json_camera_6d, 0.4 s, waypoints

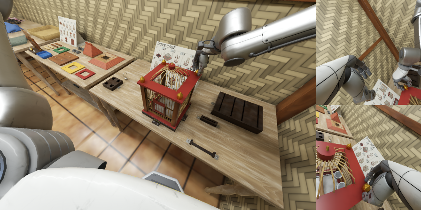R 201 -173 534, 2 65 76, -8 -76 65, 28, tips 15 29 133, 26 74 135, 6 72 134, -11 47 61. L 38 -397 334, 32 50 80, -87 49 4, 42, tips 14 -22 134, 25 -80 135, 7 -80 135, -11 -80 131. Base. Camera 583, 0 -64 -77
{"right": {"position": [0.201, -0.173, 0.534], "rotation": [-0.997, 0.069, -0.039, -0.078, -0.760, 0.645], "gripper": 0.028, "thumb": [0.015, 0.029, 0.133], "index": [0.026, 0.074, 0.135], "middle": [0.006, 0.072, 0.134], "ring": [-0.011, 0.047, 0.061]}, "left": {"position": [0.038, -0.397, 0.334], "rotation": [0.374, 0.713, -0.593, -0.872, 0.489, 0.038], "gripper": 0.042, "thumb": [0.014, -0.022, 0.134], "index": [0.025, -0.080, 0.135], "middle": [0.007, -0.080, 0.135], "ring": [-0.011, -0.080, 0.131]}, "base": [0.000, 0.000, 0.000]}

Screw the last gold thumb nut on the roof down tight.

{"right": {"position": [0.202, -0.174, 0.534], "rotation": [-0.800, 0.463, -0.382, -0.600, -0.613, 0.514], "gripper": 0.029, "thumb": [0.015, 0.028, 0.134], "index": [0.025, 0.074, 0.135], "middle": [0.007, 0.073, 0.135], "ring": [-0.011, 0.044, 0.070]}, "left": {"position": [0.036, -0.397, 0.335], "rotation": [0.374, 0.713, -0.594, -0.872, 0.489, 0.037], "gripper": 0.042, "thumb": [0.013, -0.022, 0.134], "index": [0.025, -0.080, 0.135], "middle": [0.007, -0.080, 0.135], "ring": [-0.011, -0.081, 0.131]}, "base": [0.000, 0.000, 0.000]}
